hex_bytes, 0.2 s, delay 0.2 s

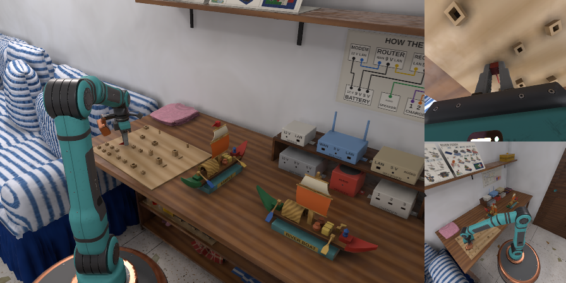R -430 804 1466, 0 100 0, 44 0 -90, 16. Base. Camera 1609, 0 48 88, 100 1 0

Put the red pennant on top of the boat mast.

87D9207028027FF867FF6800800800
